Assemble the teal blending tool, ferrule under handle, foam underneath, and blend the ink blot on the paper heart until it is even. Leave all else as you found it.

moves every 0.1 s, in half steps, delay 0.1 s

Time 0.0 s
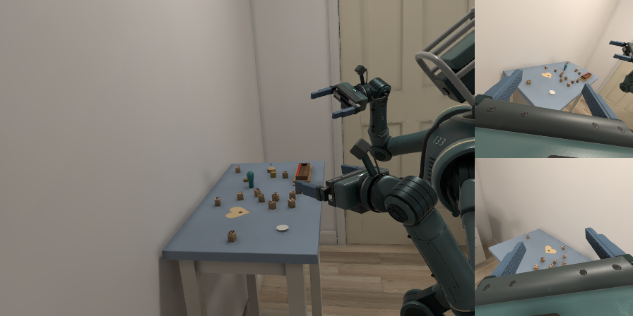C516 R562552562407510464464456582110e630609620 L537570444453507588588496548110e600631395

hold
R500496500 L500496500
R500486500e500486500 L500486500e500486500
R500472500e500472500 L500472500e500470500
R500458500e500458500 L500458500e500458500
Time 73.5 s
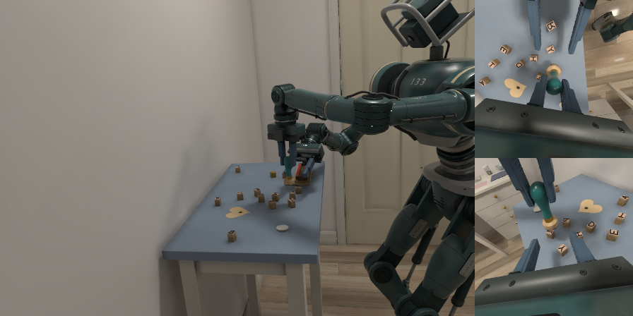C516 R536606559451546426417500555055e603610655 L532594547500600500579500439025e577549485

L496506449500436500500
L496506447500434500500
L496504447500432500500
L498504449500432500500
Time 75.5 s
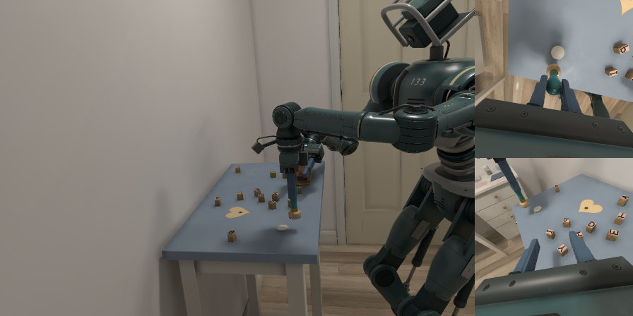C516 R536606559451546426417500555055e603610655 L528601503500600500523500597025e590553459

L471516509
L462522512
L463522510
L473520507
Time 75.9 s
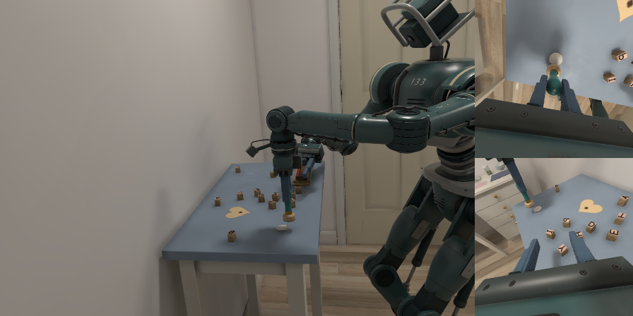C516 R536606559451546426417500555055e603610655 L523604505500600500523500597025e586555465

L483518504
L492516503
L498516502
L500514500
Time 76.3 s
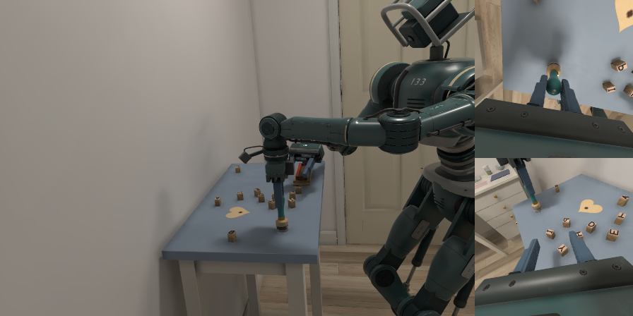C516 R536606559451546426417500555055e603610655 L519608506500600500523500597025e585556467

L500510498
L500508498
L500508500
hold
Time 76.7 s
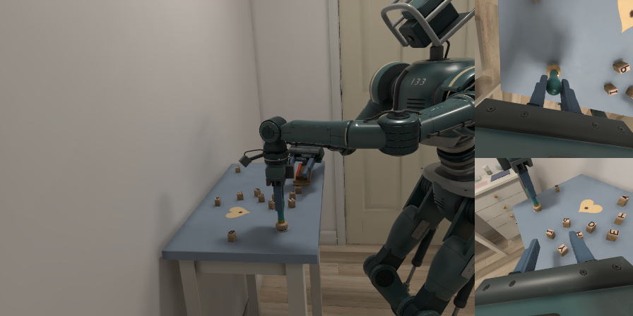C516 R536606559451546426417500555055e603610655 L519610506500600500523500597025e585557467

hold
L500508500
L500510500
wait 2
L500504500
L500500500500500500521
L500498500
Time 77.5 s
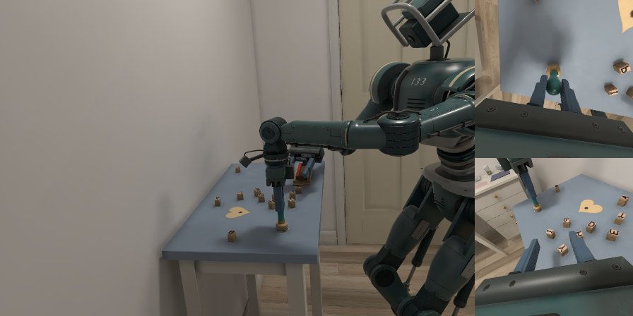C516 R536606559451546426417500555055e603610655 L519610506500600500523500597025e585557467

hold
hold
hold
hold
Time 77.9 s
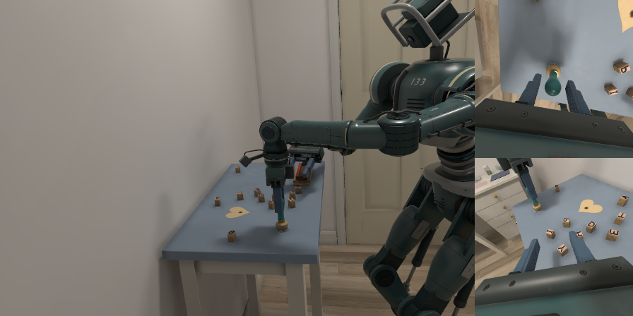C516 R536606559451546426417500555055e603610655 L519610506500600500523500597046e585557467

hold
L500502500499500506500
L500506500503500512500
L498512500506502521500
L498514500507502527500
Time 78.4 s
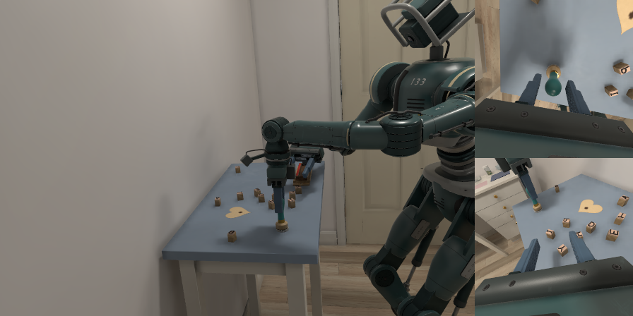C516 R536606559451546426417500555055e603610655 L519611506494600501523500597046e588558463

L498514500506500531500
L498516502508500533500
L498514502508500535500
L498514500508500535500
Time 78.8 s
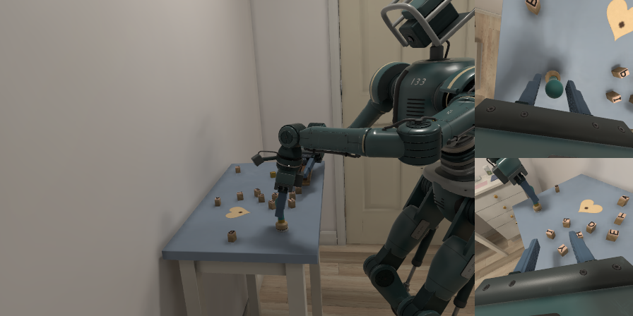C516 R536606559451546426417500555055e603610655 L519614506471595507523500597046e595562454

L498514500508500535500
L498514502508502533500
L500512502508502533500
L500510500507500529500
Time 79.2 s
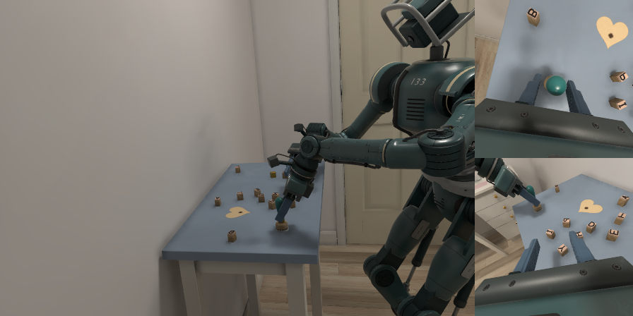C516 R536606559451546426417500555055e603610655 L518616506448584512523500597046e604566447

L500506500505500523500
L500504500504500515500
L500502500
L500502500500500502500
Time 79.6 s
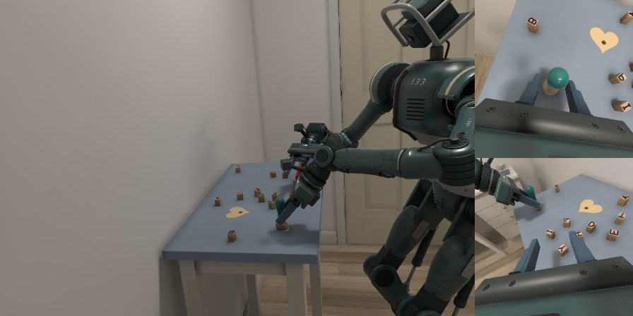C516 R536606559451546426417500555055e603610655 L518617506436576515523500597046e607569445

hold
L500502502500500500460
L500500500500500500460
L500500500500500500460
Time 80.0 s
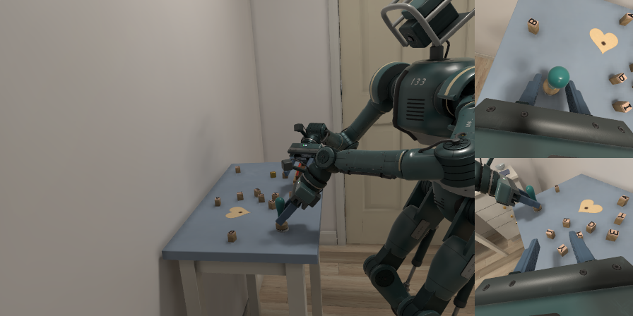C516 R536606559451546426417500555055e603610655 L518618506436575515523500597036e607569445

hold
hold
hold
hold
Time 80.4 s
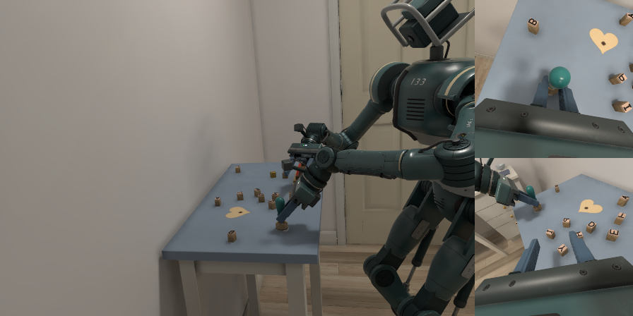C516 R536606559451546426417500555055e603610655 L518618506436575515523500597018e607569444

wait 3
R482502498502502498460 L497482506
R460504497504504497460 L490464513500502500500
R432508496509506495460 L478450530500512500500
R414512494511508493460 L466450546500520500500
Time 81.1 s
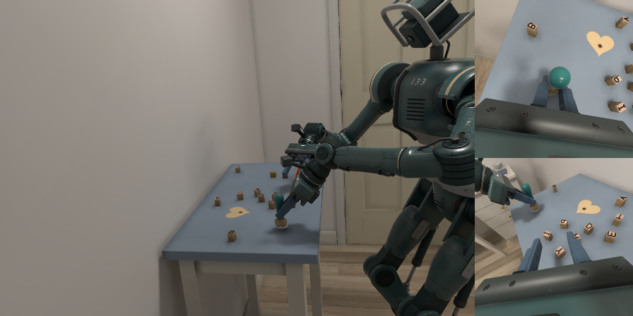C516 R531606558450548428418500557037e598609652 L517613508436575516524500597018e605567446

R402512494513508491467 L459460558500528500500e458478531
R398514494513510490500 L456476561500534500500e458480535
R394514493513510490500 L456486561500536500500
R396518494513510491500 L456494561502536500500
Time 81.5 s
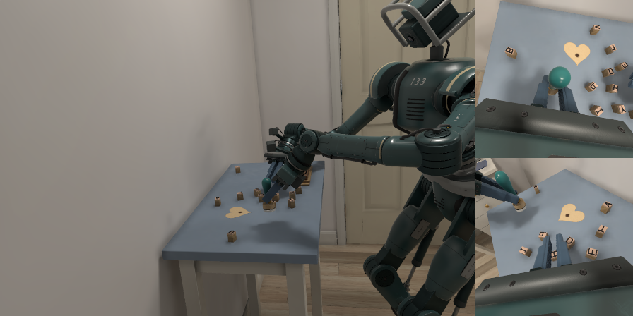C516 R513609558449556435421501562006e588604644 L510606518440575527542500591018e598564451

R402520494513510491500 L461502558502534502500
R412522496511510491500 L466510552500532502500
R434516496509508495500 L473512539500524502500
R456512499506504497500 L483510526500516500500
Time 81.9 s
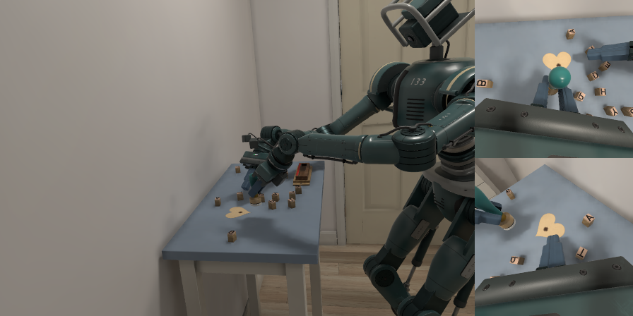C516 R492613557449565443426501567000e577596631 L502607531449575542563500578018e590565461

R480506500 L493506511
R494502499500502500500
R500502500
hold
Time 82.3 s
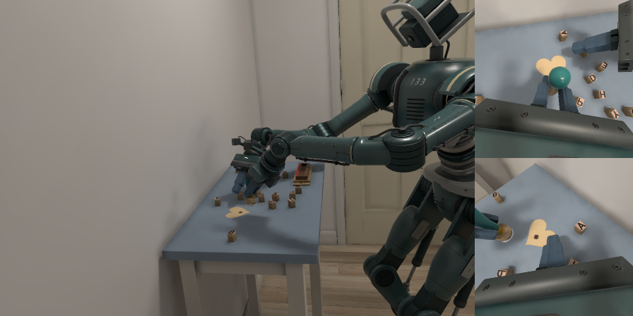C516 R486614556449567446427500569000e574593627 L499608534452575546568500573018e588566465

hold
hold
R491510493502500502500 L489506511
R482522486505500505500 L477514523
R478528483507500507500 L468520532
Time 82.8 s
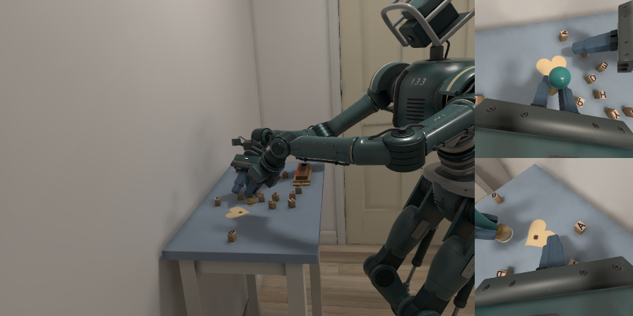C516 R485615556449567446427499569000e574593626 L499608535452575545568500573018e587566466

R478528483505500507500 L466520532498500502500
R483524488503500504500 L473516527
R491522493502500502500 L484514518
R496518498 L489512511
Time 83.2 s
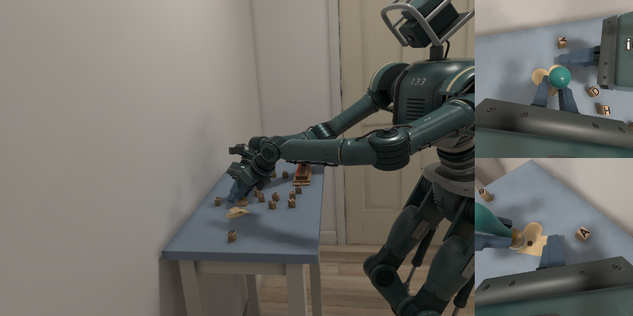C516 R480622553446567449428494569000e573592620 L492613542452575545568500573018e582568477

R500516498 L491512509
R500514500 L493514507
R500512500 L496518503
R500512500 L498516502
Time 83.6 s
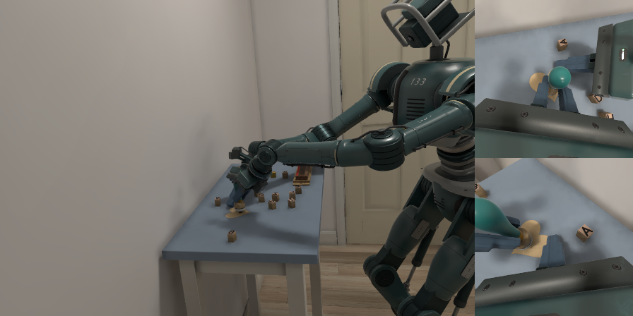C516 R480624553446567449428493569000e573592620 L490616544452575545568500573018e581569480

R500516500 L498514500
L498510500
hold
R500516500502500498500
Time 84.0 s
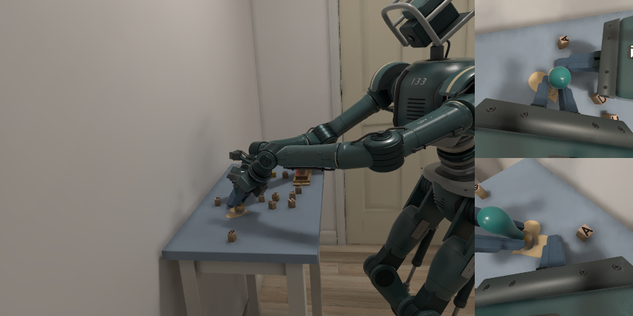C516 R480624553445566449428493569000e573593620 L490618544451575545568500573018e581570480

hold
hold
L500502496
L501504492
L509504495
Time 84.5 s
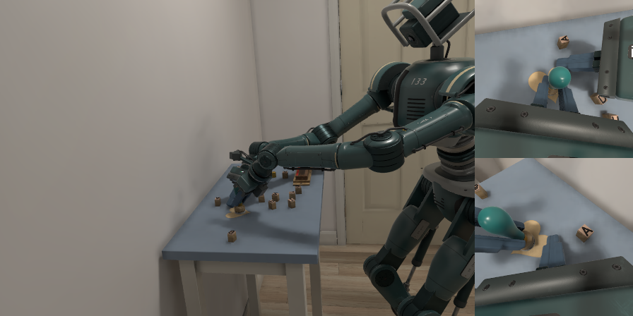C516 R480624553445566449428493569000e573593620 L490618543451575545568500573018e582570480

L516504504
L508504517
L491504525
L476502513
